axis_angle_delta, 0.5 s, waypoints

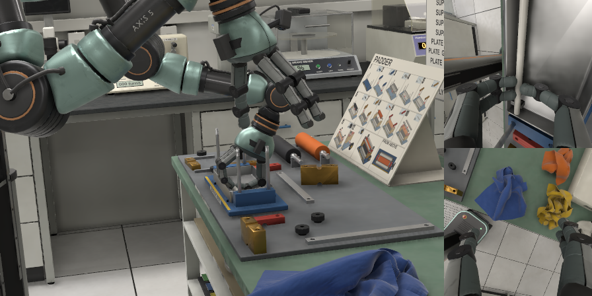R 489 -280 1135, 31 7 -95, 67 -72 17, 126, tips 0 -75 146, 12 74 147, -12 74 147. L 352 290 862, -48 -12 -87, 82 27 -50, 3, tips 0 11 129, 12 -9 130, -12 -9 130. Base. Camera 552 -1286 1332, -13 96 -23, 99 12 -5

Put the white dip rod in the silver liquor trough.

right position: 0.0 0.0 0.0; thumb: 0.0 0.0 0.0; index: 0.0 0.0 0.0; middle: 0.0 0.0 0.0
left position: -0.2 -0.1 0.0; rotation: 0.92 -0.11 0.36 0.1; gripper: 0.0; thumb: 0.0 -0.5 -0.3; index: 0.0 0.4 -0.2; middle: 0.0 0.3 0.0
base: 0.0 0.0 0.1
